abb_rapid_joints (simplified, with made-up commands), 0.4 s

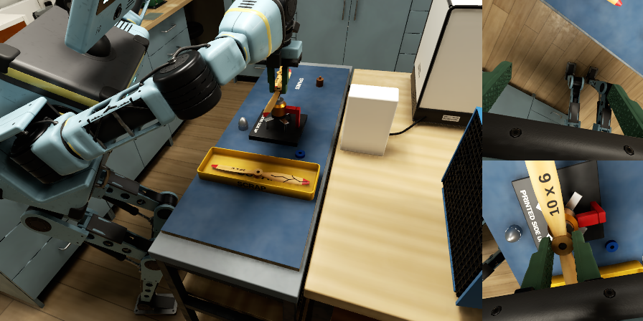R joints 143 3 -94 60 -71 98 -11, 579 3 148, 1 -1 -100, 93 -37 1, 23. L joints 4 139 51 89 132 -99 35, 482 298 273, 0 0 -100, 0 -100 0, 110. Torso joints 316. Base. Camera 502 -753 577, -4 74 -67, 100 -2 -9
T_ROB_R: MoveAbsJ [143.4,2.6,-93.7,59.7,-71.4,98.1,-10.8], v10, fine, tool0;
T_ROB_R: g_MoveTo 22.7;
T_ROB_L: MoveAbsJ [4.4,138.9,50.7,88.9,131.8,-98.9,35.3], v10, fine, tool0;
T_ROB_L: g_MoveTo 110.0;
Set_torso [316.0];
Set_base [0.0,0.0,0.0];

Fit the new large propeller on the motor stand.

T_ROB_R: MoveAbsJ [142.6,3.0,-94.0,61.0,-71.9,97.0,-10.3], v30, fine, tool0;
T_ROB_R: g_MoveTo 0.0;
